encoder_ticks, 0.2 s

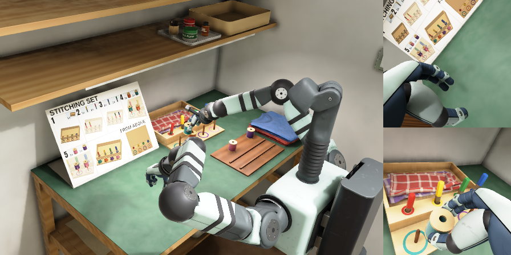R joints 139 -1 28 87 45 -7 58, 648 -137 114, 43 27 -86, 54 -84 0, 29, tips 12 17 104, 20 59 105, 5 59 105, -9 36 47. L joints 154 54 54 130 70 -3 -18, 438 241 129, 0 0 -100, -100 -1 0, 40, tips 12 -14 104, 20 -66 105, 6 -66 105, -8 -34 56. Torso joints 564. Base. Camera -282 959 976, 55 -66 -51, -74 -67 7
3629,2036,2368,3038,2559,1969,2709,29,12,17,104,20,59,105,5,59,105,-9,36,47,3802,2664,2668,3529,2848,2008,1844,40,12,-14,104,20,-66,105,6,-66,105,-8,-34,56,564,0,0,2048

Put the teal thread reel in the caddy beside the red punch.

3624,2032,2368,3028,2559,1967,2708,14,13,30,102,19,53,104,5,53,103,-9,36,47,3802,2664,2668,3529,2848,2008,1843,40,12,-13,104,20,-66,105,5,-66,105,-8,-34,56,564,0,0,2048
